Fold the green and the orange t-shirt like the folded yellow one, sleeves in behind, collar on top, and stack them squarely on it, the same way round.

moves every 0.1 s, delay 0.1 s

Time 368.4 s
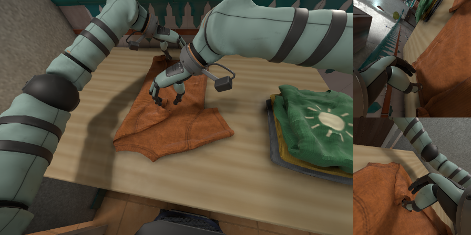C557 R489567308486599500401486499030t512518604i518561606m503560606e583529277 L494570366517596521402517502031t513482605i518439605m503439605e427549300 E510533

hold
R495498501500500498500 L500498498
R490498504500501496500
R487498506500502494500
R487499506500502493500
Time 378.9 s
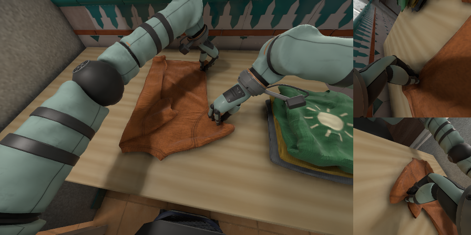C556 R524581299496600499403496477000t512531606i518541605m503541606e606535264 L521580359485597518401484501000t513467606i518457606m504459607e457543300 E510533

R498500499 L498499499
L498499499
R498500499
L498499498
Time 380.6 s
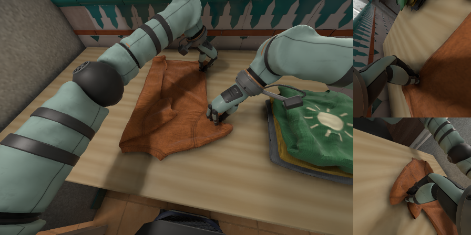C556 R523581299496600499403496477000t512531606i518541605m503541606e605535264 L520581360485597518401484501000t513467606i518457606m504459607e457544300 E510533

R494486499501504499500 L498495497502501498500
R492482499501505499500 L497494497503500497500e491499502
R492481500500506498500 L496494498504500497500
R490481500500506498500 L496494498504500497500
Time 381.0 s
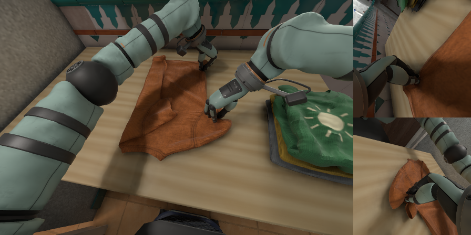C556 R521576299498600500401498483000t512531606i518541605m503541606e605531264 L520579359488597521401487501000t513467606i518457606m504459607e453544301 E510533

R488482501500506499500 L496495498504501497500
R486483501500507498500 L495494499504501497500
R484484501500507497500 L495493499505500497500
R481484501501508497500 L494493499505500496500
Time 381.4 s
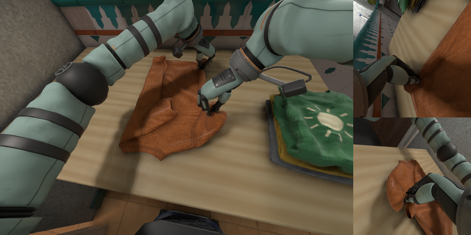C556 R517569300500600500400500492000t512531606i518541605m503541606e601526266 L519578360491596527400491502000t513467606i518457606m504459607e447544301 E510533

R477484501501508497500 L493493498504501496500
R475486502500508497500 L492493499504501496500
R474489502500509497500 L491493500504500495500
R475492501500509497500e476486508 L489493500504500495500
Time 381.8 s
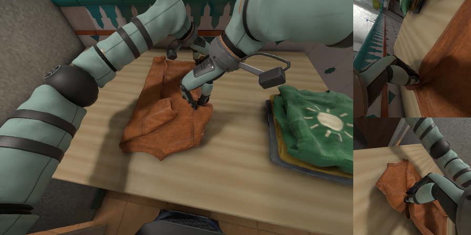C556 R506563301506600499400506505000t512532606i518541605m503541607e593519269 L516575360498594534400497502000t513467606i518457606m504459607e440546302 E510533

R477496501500508497500e476487507 L487492500503500495500
R479500501500508497500 L485492500503500494500
R481503502500509496500 L484494501503500494500
R482505502500509497500 L483497502502500495500
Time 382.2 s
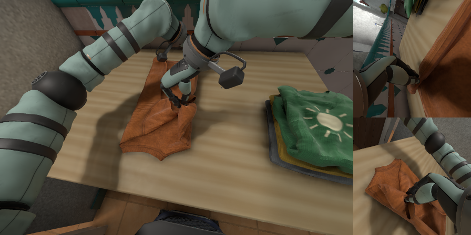C556 R497563302511599497402511518000t512532606i518541605m503541607e583513272 L511573361506592539400506502000t513467606i518457606m504459606e432548301 E510533

R483507501500508497500 L484498502501500495500
R485507501500508497500 L484501502500500495500
R486507500499508497500 L484502502500500495500
R488509500499507497500 L486503501500500495500
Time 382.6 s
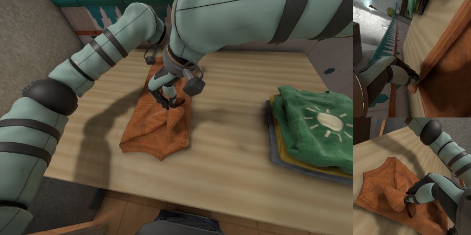C556 R489566303516599495406517530000t512532606i518541605m503541607e574510274 L504573362513591540401513502000t513467606i518457606m504459606e424551299 E510533

R490510500499507497500 L487503501500500495500
R491510500499506497500 L489504501499500496500
R492510500499506498500 L491505501498500496500
R494511500500505498500 L493505500498501496500
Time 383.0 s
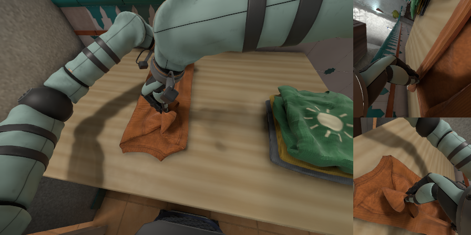C556 R485571304520598491411522539000t512532606i518541605m503541607e566509275 L498575363519590539402520502000t513467606i518457606m504459607e419555297 E510533

R495509500500505498500 L494504500498501497500
R497505499 L497501499
hold
hold
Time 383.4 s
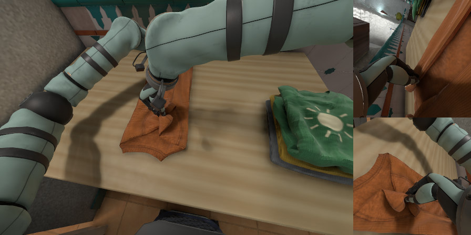C556 R483575304521597489414524544000t512532606i518541605m503541607e562509276 L496577364523590537403524502000t513467606i518457606m504459607e417558296 E510533

hold
R501498499
L501499499
R502498499 L502499499
hold
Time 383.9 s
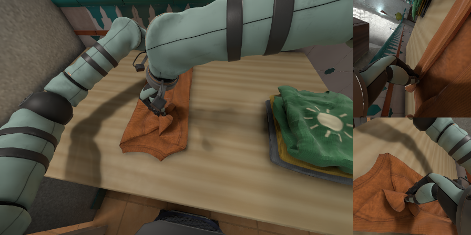C556 R483575304521597489413524544000t512532606i518541605m503541607e562509276 L496577364523590537403524502000t513467606i518457606m504459607e417558296 E510533

hold
L501498499
hold
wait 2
R496499499501499502500 L498499499498500503500
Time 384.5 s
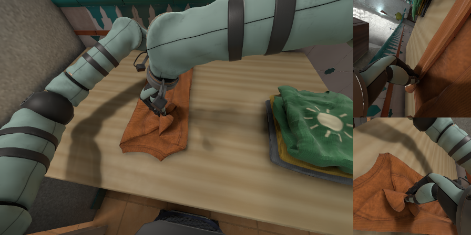C556 R483575304521597489413524544000t512532606i518541605m503541607e562509276 L497577364523590537403524502000t513467606i518457606m504459607e418558296 E510533

R490500499502499504500e498505502 L496499500497500506500
R488501499503499506500e497506503 L495499501496500508500
R489501499503498506500e498506503 L495499500496501508500
R489500499503498506500 L495499500496501508500
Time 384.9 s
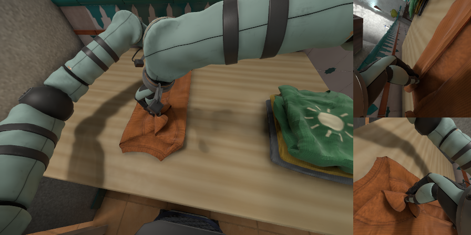C556 R479575304515599493411517543000t512532606i518541605m503541607e561510276 L495577364515593532401515501000t513467606i518457606m504459607e419555297 E510533

R490500499502499505500 L495500500496500508500
R494500499501500503500 L498499499497500505500
R498499499501500502500
hold
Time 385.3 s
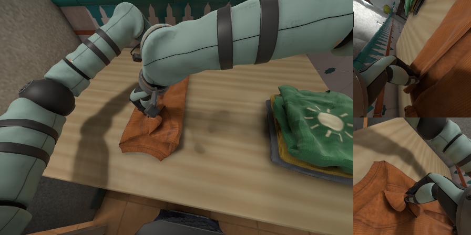C556 R475576304510599495410511542000t512532606i518541605m503541607e560511277 L493578364507596527400507502000t513467606i518457606m504459607e423551299 E510533

hold
hold
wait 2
R500498499501498502500 L500497499500500502500
R499498499502497505500t504528486i498486493m501492494 L499496498501500505500t503471486i498516492m500508494
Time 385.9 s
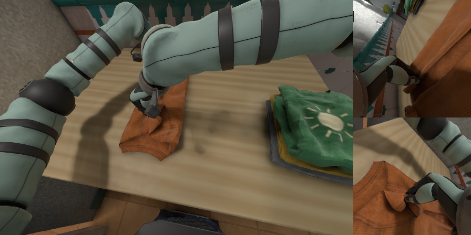C556 R475576304509600496410510542000t512532606i518541605m503541607e561511277 L493578364507596527400507502000t513467606i518457606m504459607e423551299 E510533

R499498499503497507500t502508495i499502499m500505498 L499497498501500507500t501492495i500500498m499494498
R498498499503497507500t501490499i500515501m501516499 L499497498500500507500t500512499i500486500m500484499
R497498500503496507500t501485500i500518501m500518500 L499497498500500506500t500517500i500483500m501485500
R496498499502496507500t502482500i500519499m502517500 L498497499500500506500t500519500i499482500m501485500
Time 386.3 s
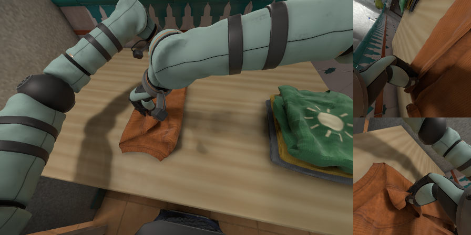C556 R473575305499600500407499537006t512530604i518548605m503550605e564514278 L492577364498596528400497502006t513469604i518451605m503450605e424548299 E510533

R496499499502497506500t501490500i500510499m501508500 L498497499500500506500t500510500i499491500
R496498500503497506500t500497500i500503500 L498497499500500506500t500503500i499498500m500496500
R496498500503496507500 L498497499501500506500i500501500
R495499499502497507500m500499500 L497498498501500506500t500499500
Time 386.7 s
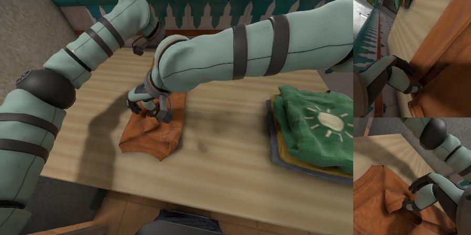C556 R471575305489599504406489532032t513517604i518562605m504561605e567518279 L490577365489595528401488502032t513483605i517439606m504439605e426546300 E510533

R494499499502498505500t500501500i500499500 L497499498500500505500
R493499499 L496498499
R491499500 L495498500
R489499500 L494498500
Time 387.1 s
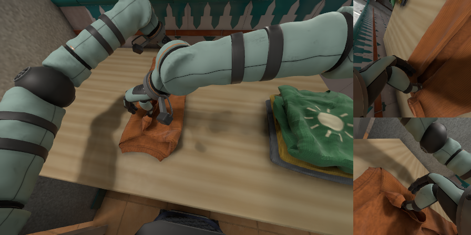C556 R468575306484599505406483529030t513518605i518561606m504560605e567521280 L488577365484595528402483502030t513482605i518439605m504439605e427544300 E510533

R488499500 L494498499
R488499500 L494498499
R488499499 L493498500
R489498500 L493499500
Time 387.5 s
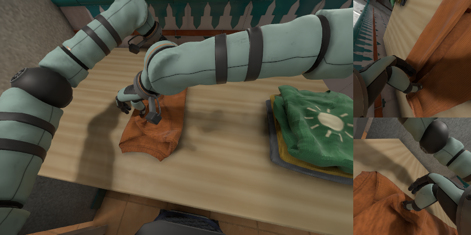C556 R463575306484599505406483529030t513518605i518560606m504560605e562522280 L486577365484595528402483502030t513482605i518439605m504439605e425545300 E510533

R490498500 L494499499
R491498500 L494498499
R493498499 L493497499500500498500
R495496500 L493496499501500496500
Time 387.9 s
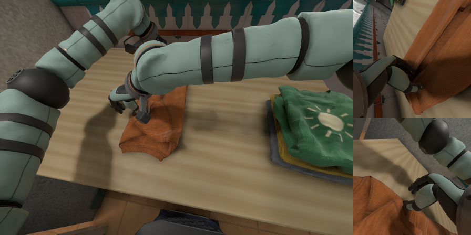C556 R458575307484599505406483529030t513518605i518560606m504560605e557522281 L482577366484595528401483502030t513482605i518439605m504439605e424545299 E510533

R496491499 L493495498502500493500
R497485499 L493492497502500492500
R497481499 L493490496501500491500e488502496
R499482498 L494490496501500492500
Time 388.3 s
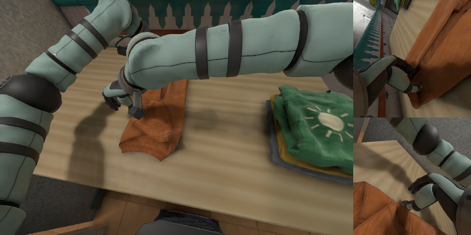C556 R456572307484599505406483529030t513518605i518560606m504560605e555521281 L480575365493595530400492501030t513482605i518439605m504439605e418547298 E510533

R500488498 L497493497501501495500
hold
L501498499500500500500
hold
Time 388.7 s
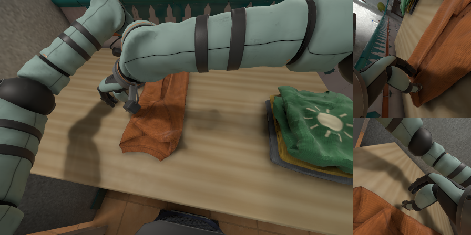C556 R455568307484599505406483529030t513518605i518560606m504560605e555519280 L478574365501595531400500502030t513482605i518439605m504439605e414547296 E510533

R501498498 L500497498500499500500
R505496497 L500496499500496499500
R510495495500500499500e507496499 L499495499499493498500
R513494493 L500493500499490497500
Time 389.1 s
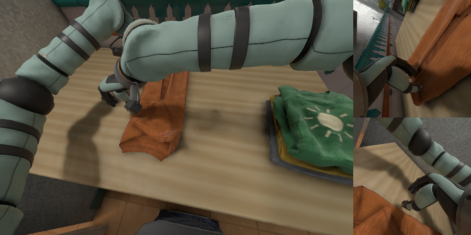C556 R457567307484599505406483529030t513518605i518560606m504560605e556519280 L478573365500595530400501498030t513482605i518439605m504439605e414547296 E510533

R514493493499501499500 L499492500499489496500
R515493492499501498500 L499492500499488495500
R516494491499501497500 L499492500498487495500
R517494491 L499492501498486496500
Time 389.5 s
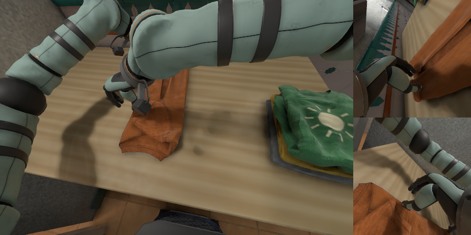C556 R463565304486599505406486530030t513518605i518560606m504560605e561515278 L477570365501596529402507480030t513482605i518439605m504439605e410546295 E510533

R517495491499501498500 L500493501499486496500
R518496491499501497500 L500493501499486495500
R518496490 L499494501498485495500
R518496489499500498500 L499495501498484495500
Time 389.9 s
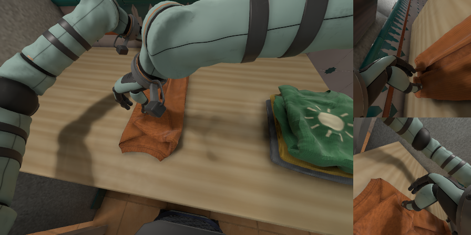C556 R470563300490599504406489532030t513518605i518560606m504560605e567511276 L477568366502596526410513459030t513482605i518439605m504439605e408544294 E510533

R519497489499501497500 L499495501498484495500
R519499490 L499497502498485494500
R519499490499500498500e514496494 L500498502497485494500
R519499489499500498500e514497494 L500498502497485494500
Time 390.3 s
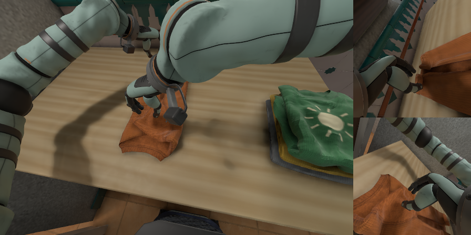C556 R478563296493600503406492533030t513518605i518560606m504560605e574509274 L476567368505597523423518439030t513482605i518439605m504439605e406543293 E510533

R518499489499500498500e514499495 L499498502497485494500e501496500
R518500489499500498500 L499498502497486494500
R517500489499500497500 L500497502497486494500
R516501490 L500499502497487495500
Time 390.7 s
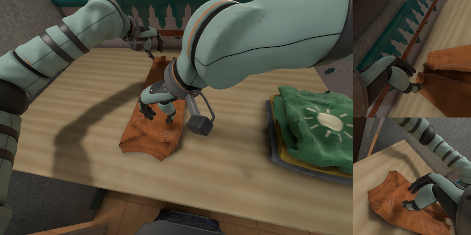C556 R486564292496600502406495533030t513518605i518560606m504560605e580507271 L476567369509598520441521422030t513482605i518439605m504439605e405542293 E510533

R515501490499500498500 L500499502497488495500
R515502490 L500498502498488495500
R514501491 L500498501498489496500
R512501492500499498500 L500498501498490496500
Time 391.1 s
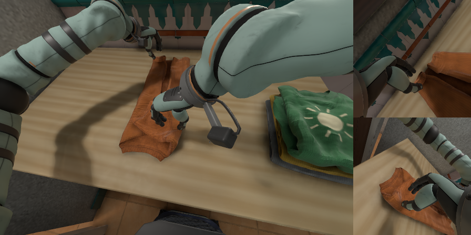C556 R493565288498600501406498533030t513518605i518560606m504560605e586506268 L476567371513598518458522412030t513482605i518439605m504439605e406541293 E510533

R510501492 L500498501498491497500
R506500495499500499500 L500498501499495498500
hold
hold
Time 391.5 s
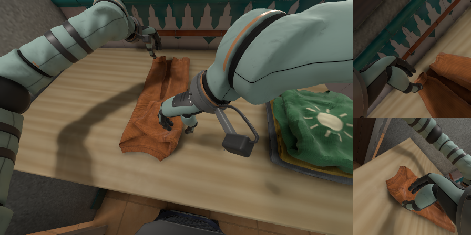C556 R496566286500600500405500532030t513518605i518560606m504560605e589506266 L476567372515597517468521408030t513482605i518439605m504439605e406541293 E510533

R500499499
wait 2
R498500496500500499500 L500500499499499501500
R495502493500500498500 L499502500498498502500
R494504492500500498500 L498503501498498503500
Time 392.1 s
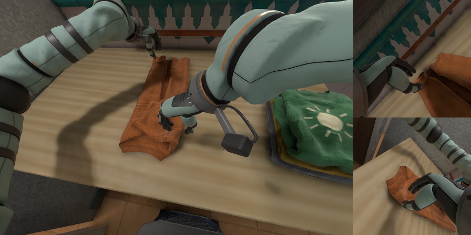C556 R496566286501600500405501532030t513518605i518560606m504560605e589506266 L476567372515598516468520407030t513482605i518439605m504439605e407541293 E510533

R496505493499500498500 L499504501498498503500
R498506494499500497500 L500505501497498503500
R500507496499500496500 L500505501497498503500
R502508497499500496500 L499506501497498503500
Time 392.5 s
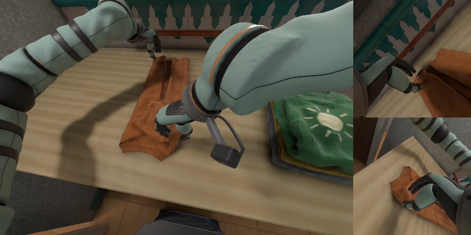C556 R494569283504600498405505532030t513518605i518560606m504560605e585505268 L475570372510599513470515406030t513482605i518439605m504439605e409541295 E510533

R505510497499500497500 L500506500497498503500
R507510497499500498500 L501506500497498503500
R507509498 L501507501497498503500
R507509498 L501508501497498503500
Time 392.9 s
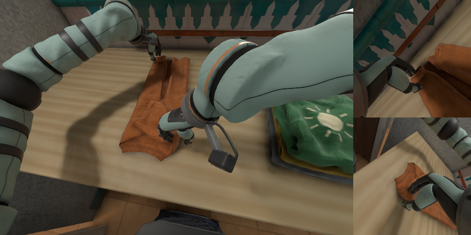C556 R496573282509600497406510532030t513518605i518560606m504560605e584506268 L475573373505600508473509404030t513482605i518439605m504439605e412541296 E510533

R507509497 L501508500497498503500
R506508498 L501508499497498502500
R504507498 L501508499497499502500
R502507498 L500508499
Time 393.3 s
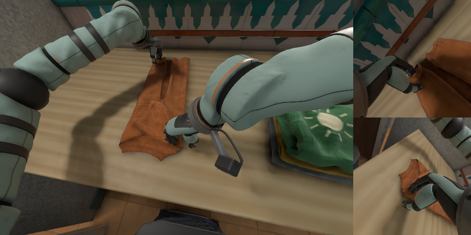C556 R499578282509600497406510532030t513518605i518560606m504560605e586509269 L475578374501600503475503403030t513482605i518439605m504439605e415542297 E510533

R501506499 L500507499
R501503499e497501501 L500504498
Re498499500
hold
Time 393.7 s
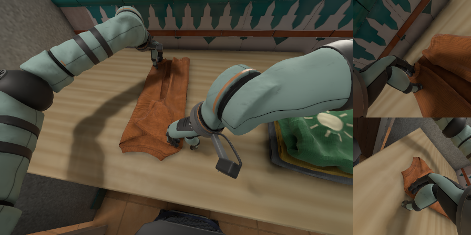C556 R499580282509600497406510532030t513518605i518560606m504560605e586509269 L475581374500600502476502403030t512482605i518439605m503440605e416543297 E510533

Rm499501500
R500500499
hold
R500499496 L500500496
R500499493 L500499493
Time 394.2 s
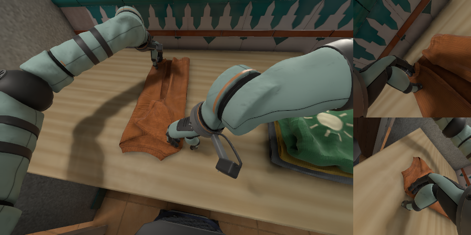C556 R499580282509600497406510532030t513518605i518560605m503560605e586509269 L475581374500600502476502403030t512482605i518439605m503439605e416543298 E510533

R499499490 L499499490
R498499489 L498499489t501501500
R498499488500500499500m501501501 L498500488
R498499487 L498500487
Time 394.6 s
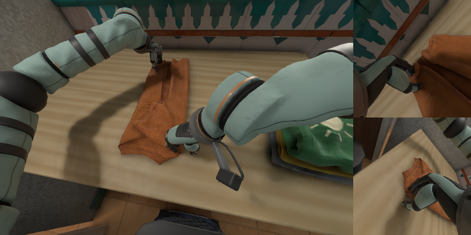C556 R499580278509600497406510532030t513518605i518560605m503561605e586508269 L474581370500600502476502403030t513481604i518439605m503439605e413543296 E510533

R498499487 L498499487i500501500
R498500487i500501499 L498500487
R499500487 L497500487t500501500
R499499487 L498499487
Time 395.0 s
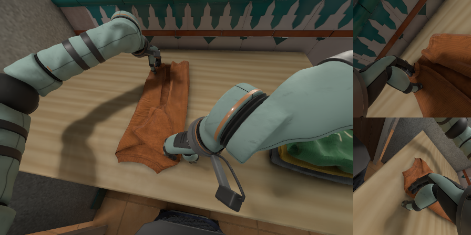C556 R498580273510599497406510532030t513518605i518561605m504561606e584506269 L473581365500600502476502403030t513481604i518439605m503439605e409543295 E510533

R498499488m500501500 L498499487
R498499489 L498500488
R499500490i500500501 L499500490t499502500i500501499
R499500492i500499501 L499499491
